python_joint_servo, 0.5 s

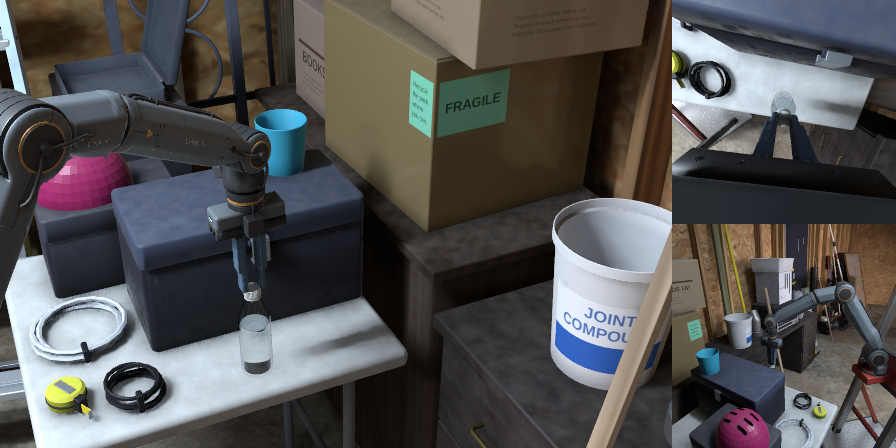R joints 18 26 93 0 61 115, 650 -190 943, 2 0 -100, 73 -68 1, 22. Torso joints 541. Camera -519 -808 1854, 80 31 -51, 36 -93 -1
arm.servo_j([0.318, 0.455, 1.615, 0.005, 1.058, 2.003])
arm.gripper.move(0.022)
torso.move(0.541)

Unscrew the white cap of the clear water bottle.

arm.servo_j([0.317, 0.449, 1.631, 0.006, 1.047, 1.996])
arm.gripper.move(0.040)
